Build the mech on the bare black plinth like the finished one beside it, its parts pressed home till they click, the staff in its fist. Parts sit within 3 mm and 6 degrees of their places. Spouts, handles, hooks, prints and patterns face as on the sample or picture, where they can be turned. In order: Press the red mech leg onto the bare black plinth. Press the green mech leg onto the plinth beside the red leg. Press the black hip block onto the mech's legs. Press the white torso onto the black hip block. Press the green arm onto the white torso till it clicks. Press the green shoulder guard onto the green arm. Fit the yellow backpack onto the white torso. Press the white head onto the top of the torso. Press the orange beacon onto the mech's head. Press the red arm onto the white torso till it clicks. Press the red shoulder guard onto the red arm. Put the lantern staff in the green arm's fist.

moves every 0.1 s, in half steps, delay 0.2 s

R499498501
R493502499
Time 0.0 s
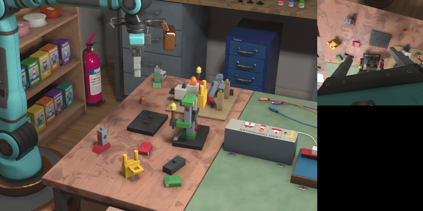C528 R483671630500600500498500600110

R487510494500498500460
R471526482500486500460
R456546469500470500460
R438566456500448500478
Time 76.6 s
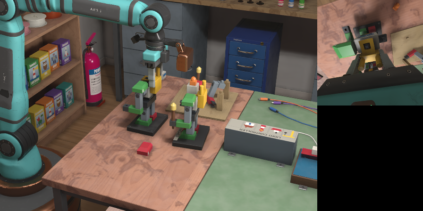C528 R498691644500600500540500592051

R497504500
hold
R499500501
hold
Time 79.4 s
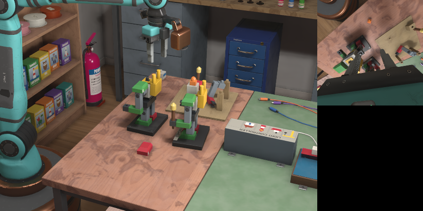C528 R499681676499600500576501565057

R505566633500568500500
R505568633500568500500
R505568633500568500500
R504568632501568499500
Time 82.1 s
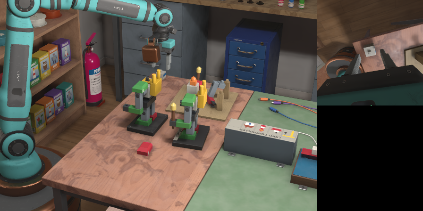C528 R503723746500600500590500457057

R499528499
R499514499
hold
hold
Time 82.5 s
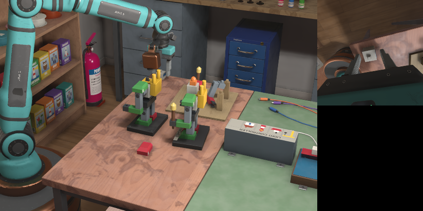C528 R503730746500600500591500458057

R499496499500500500460
R499496499500500500460
R499498499500500500460
R499498499501500499463
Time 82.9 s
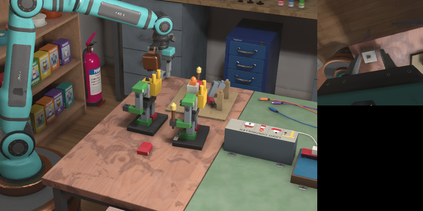C528 R503730746500600500591500458032

hold
hold
hold
hold
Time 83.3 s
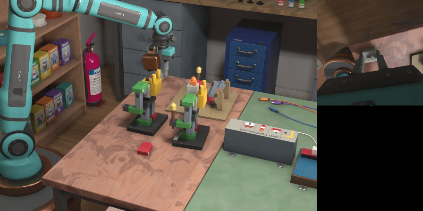C528 R503730746500600500591500458032

R497488497
R497474492500498500500
R494458471500490500500
R492448445500478500500
R489442421500454500500
R487440409499432499500
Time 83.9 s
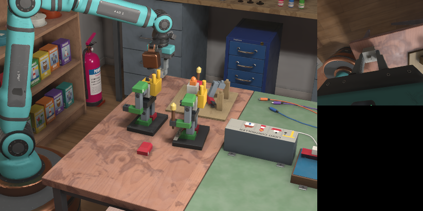C528 R503724742500600500593500463032

R487442406499414499500
R486444407499408499500
R487446409499404501500
R487446412499404499500
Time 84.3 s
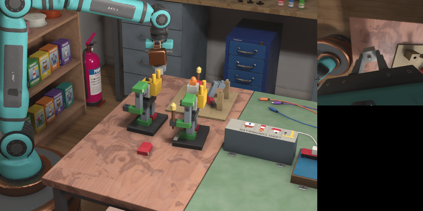C528 R501715727500600500600500505032

R487448412499404499500
R486448410499404499500
R486448410499404501500
R489450410499404501500
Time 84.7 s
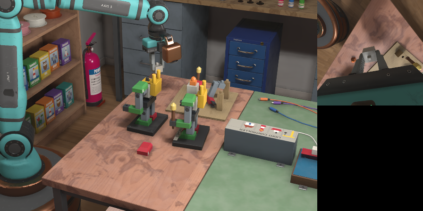C528 R499706711500600500579500561032

R487448412500406500500
R486448410500406500500
R486448410500404500500
R487450412499404499500
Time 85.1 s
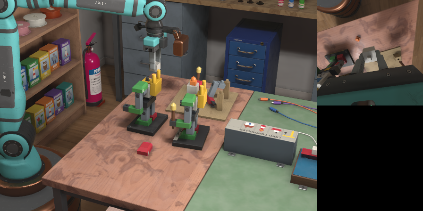C528 R497697694500600500530500596032

R487452412499404499500
R486452410500404500500
R486454407499404501500
R487456406499404501500
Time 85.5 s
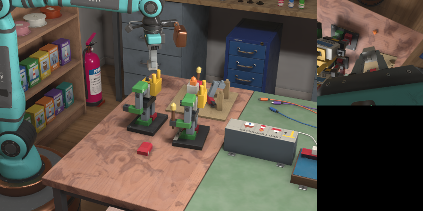C528 R494687676501600500462500592032

R487456403499408501500
R485460402500416500500
R487474409500438500500
R488488423497462500500
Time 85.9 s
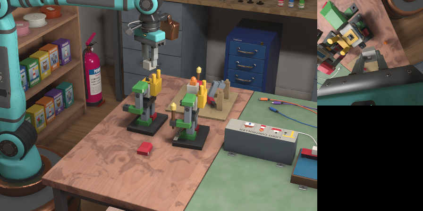C528 R492680660500600500421500561032

R491506450497482500500
R494516476
R497518495
R499514501
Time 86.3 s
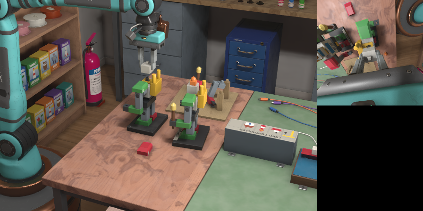C528 R490679647500600500408500540032

R499508501
hold
hold
hold
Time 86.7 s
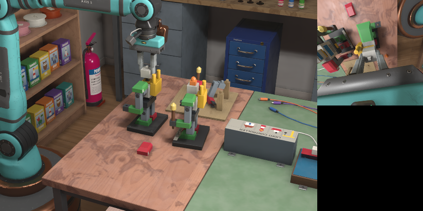C528 R491682647500600500408500540032

hold
hold
R497498503
R498498506
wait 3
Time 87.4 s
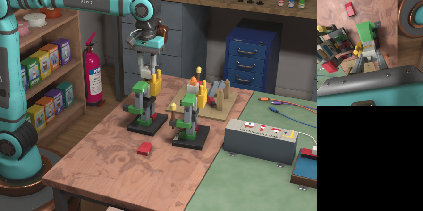C528 R490682647500600500408500540032

R497498503
R499502504
R499506504
R497512503
R497514500
R497516500
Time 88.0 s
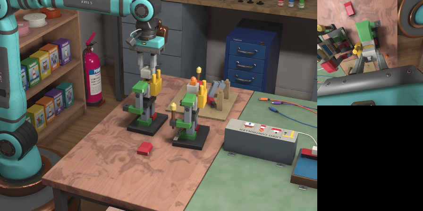C528 R491683648500600500408500540032

R499518501
R499518501501500501500
R499516501
R499514501
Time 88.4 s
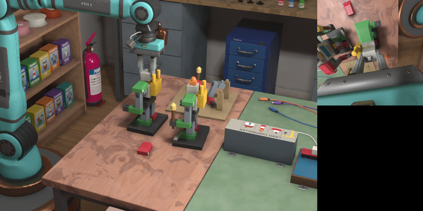C528 R491685647500600500408500540032

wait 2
R499506501500500500500
R499498501
hold
R497496503500500500515
hold
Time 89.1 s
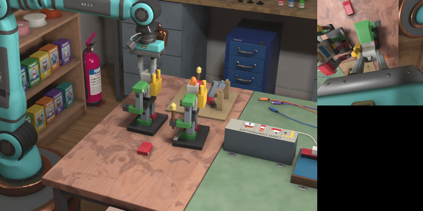C528 R491685647500600500408500540032

hold
R497498500
hold
hold
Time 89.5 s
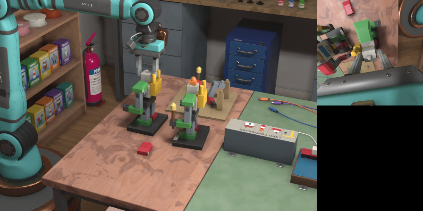C528 R490685648500600500408500540047

hold
R499486501
R499474501
R498456506
R496448510500502500497
R493460529500506500500
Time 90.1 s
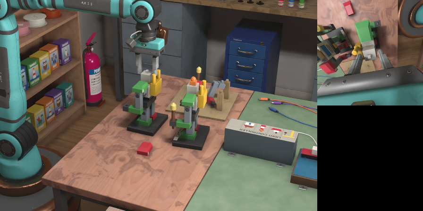C528 R491682648500600500408500540047

R490482550500512500500
R487514579500522500500
R483538597500534500500
R483562610500544500500
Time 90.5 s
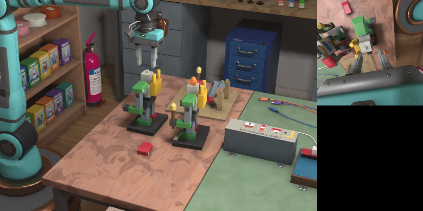C528 R489678656500600500412500547044

R482576615501550499500
R483592607501552499500
R483606597501552499500
R487618579500550500500
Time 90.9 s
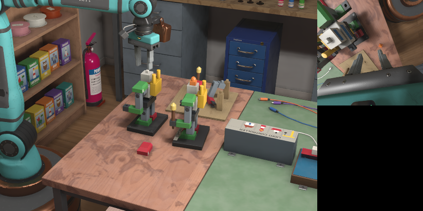C528 R487691676500600499429500571044

R490622560501548499500
R494612537501540499500
R496594520501528499500
R496566510500516500500
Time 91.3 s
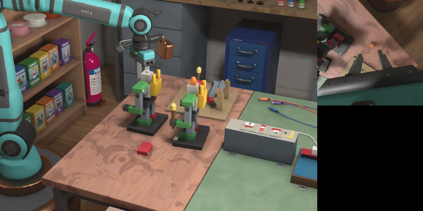C528 R485713688500600499454501589044

R496544504
R497522500
R499510499
hold
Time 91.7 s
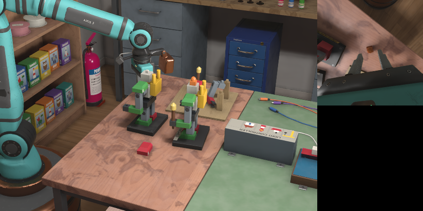C528 R485724689500600499461501592044

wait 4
R499498499
hold
hold
hold
R497504500
R497514500
R497528500503502500500
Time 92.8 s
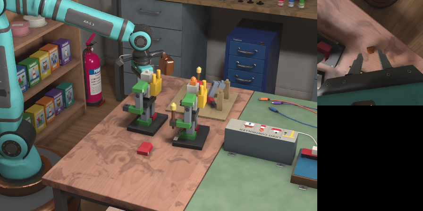C528 R485724689500600499461501592044

R500538500
R500536500
R500526500
R497512500
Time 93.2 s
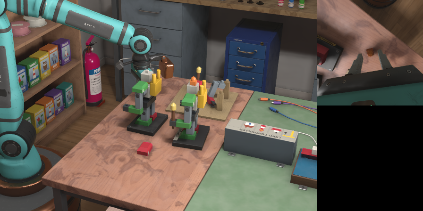C528 R485730689500600501461500592044

hold
hold
hold
R497498500500500500460
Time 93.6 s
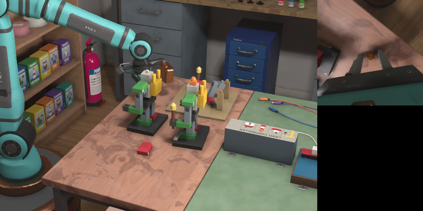C528 R485732689500600501461500592044

R497498500500500500460
R499498501500500500461
R500498500
hold
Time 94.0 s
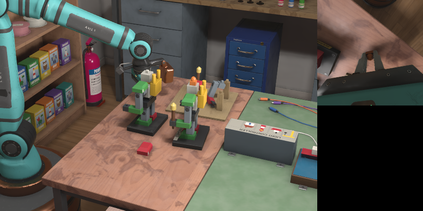C528 R485732689500600501461499592020

hold
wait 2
R497488500
R497474500
R499448499
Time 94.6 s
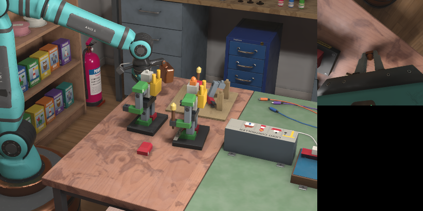C528 R485732689500600501461499592020

R500426497
R501398490
R500380482
R501368469
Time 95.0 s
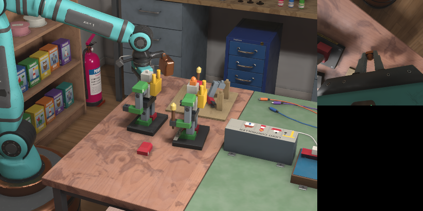C528 R485720688500600501461500592020

R504368456499502501500
R507376437499514501500
R511386421499530501500
R511404406500554500500
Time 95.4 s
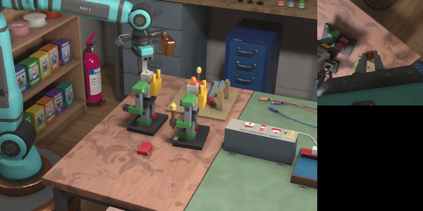C528 R486696681500600500464500593020

R513420397499574499500
R513434394497584500500
R515442396497584500500
R513454407499568501500
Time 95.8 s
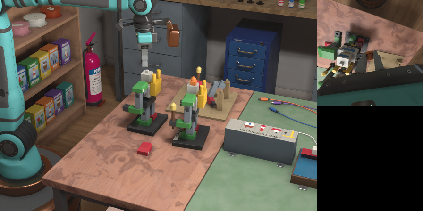C528 R488680663500600501504499600020

R509468423500550500500
R505490449499528499500
R501504472497514500500
R499510492
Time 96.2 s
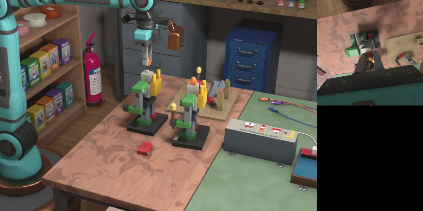C528 R491674648500600501539499592020

R499510499
R499508501
hold
hold
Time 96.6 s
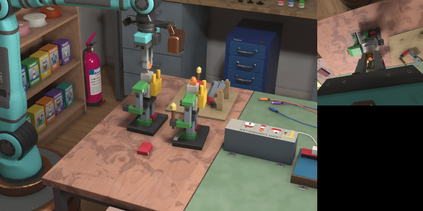C528 R491676647500600500540500591020

hold
hold
hold
R497498503
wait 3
R497500503
R497502503501500499500
R497508503
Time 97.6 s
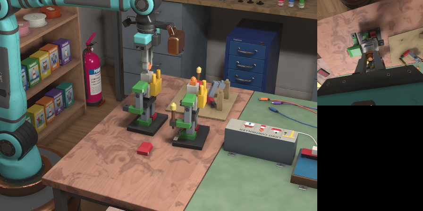C528 R491677647500600500540500592020

R496512502
R497516500
R499516501
R499514501
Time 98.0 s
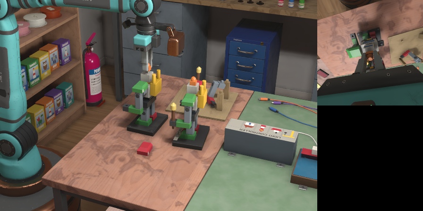C528 R490679647500600500540500592020

R499512501
R499514501
R499516501
hold
